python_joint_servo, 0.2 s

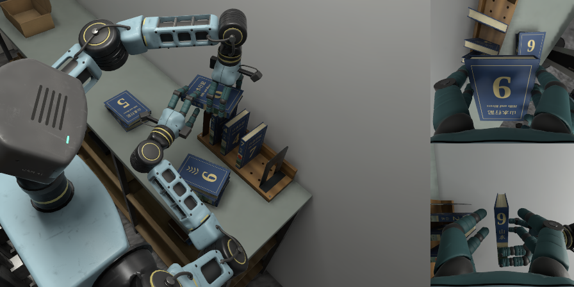R joints 44 3 -73 114 147 76 -117, 480 134 1088, 94 35 0, 0 1 100, 50, tips 18 -33 131, 19 33 131, -19 33 132, -19 -32 131. L joints 111 13 -97 59 -71 99 -114, 556 78 1095, 0 0 -100, -94 -35 1, 99, tips 19 57 132, 19 -58 132, -19 -58 132, -19 58 132. Torso joints 675. Base. Camera 34 -370 1748, 47 41 -78, 72 -69 7
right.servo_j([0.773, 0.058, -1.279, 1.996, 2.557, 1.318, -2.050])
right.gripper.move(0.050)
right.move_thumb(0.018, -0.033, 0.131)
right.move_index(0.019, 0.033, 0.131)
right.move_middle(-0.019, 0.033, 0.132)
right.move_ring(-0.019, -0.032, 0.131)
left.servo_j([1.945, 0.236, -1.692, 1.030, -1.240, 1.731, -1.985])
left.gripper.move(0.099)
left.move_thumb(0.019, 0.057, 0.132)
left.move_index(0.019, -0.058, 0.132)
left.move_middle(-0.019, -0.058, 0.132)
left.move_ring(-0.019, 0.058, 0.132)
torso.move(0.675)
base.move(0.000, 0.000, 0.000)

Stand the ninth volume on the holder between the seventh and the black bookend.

right.servo_j([0.779, 0.056, -1.272, 1.979, 2.564, 1.303, -2.046])
right.gripper.move(0.049)
right.move_ring(-0.019, -0.033, 0.131)
left.servo_j([1.947, 0.235, -1.692, 1.030, -1.240, 1.733, -1.984])
left.gripper.move(0.084)
left.move_thumb(0.019, 0.023, 0.133)
left.move_index(0.019, -0.004, 0.128)
left.move_middle(-0.019, -0.004, 0.129)
left.move_ring(-0.019, 0.003, 0.128)
